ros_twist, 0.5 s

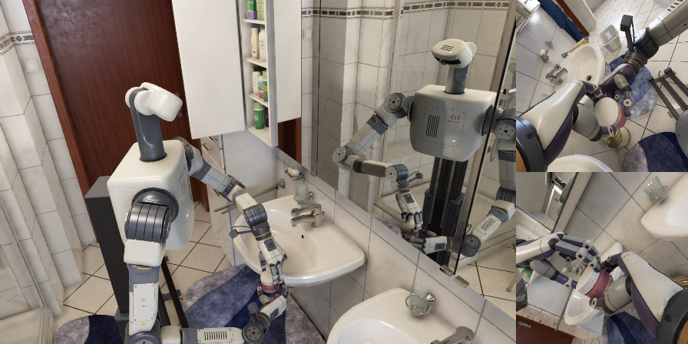R 379 -23 115, -13 99 0, 99 13 0, 57, tips 15 11 124, 24 83 126, 6 83 126, -10 43 56, -22 42 51. L 381 -16 153, 0 0 -100, -50 86 0, 55, tips 17 -11 125, 23 -81 125, 6 -80 125, -10 -43 56, -22 -42 50. Base. Camera 346 -1011 1066, 1 89 -45, 100 -4 -5

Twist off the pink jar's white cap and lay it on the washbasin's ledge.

right_twist: {linear: {x: -0.001, y: -0.002, z: 0.000}, angular: {x: 0.00, y: 0.00, z: -0.38}}
right_gripper: {position: 0.042}
right_thumb: {thumb_x: 0.000, thumb_y: 0.000, thumb_z: 0.000}
right_index: {index_x: 0.000, index_y: 0.004, index_z: 0.000}
right_middle: {middle_x: 0.000, middle_y: 0.003, middle_z: 0.000}
right_ring: {ring_x: 0.000, ring_y: 0.000, ring_z: 0.000}
right_little: {little_x: 0.000, little_y: 0.000, little_z: 0.000}
left_twist: {linear: {x: -0.001, y: -0.001, z: 0.005}, angular: {x: 0.00, y: 0.00, z: 1.53}}
left_gripper: {position: 0.040}
left_thumb: {thumb_x: 0.000, thumb_y: 0.000, thumb_z: 0.000}
left_index: {index_x: 0.000, index_y: 0.000, index_z: 0.000}
left_middle: {middle_x: 0.000, middle_y: 0.000, middle_z: 0.000}
left_ring: {ring_x: 0.000, ring_y: 0.000, ring_z: 0.000}
left_little: {little_x: 0.000, little_y: 0.000, little_z: 0.000}
cmd_vel: {linear: {x: 0.000, y: 0.000}, angular: {z: 0.000}}
